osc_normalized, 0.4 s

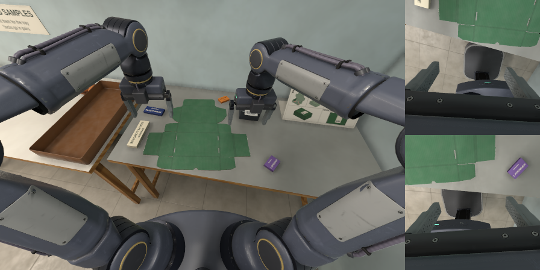R 418 -155 326, 0 0 -100, 0 -100 0, 110. L 414 166 365, 0 0 -100, 0 -100 0, 110. Base. Head 0 52. Camera 47 2 721, 61 0 -79, 0 -100 0

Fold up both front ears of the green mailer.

[-0.001, 0.001, 0.000, 0.000, 0.000, 0.000, -1.00, -0.001, 0.001, 0.000, 0.000, 0.000, 0.000, -1.00, 0.378, 0.499, -0.247, 0.000, 0.000]
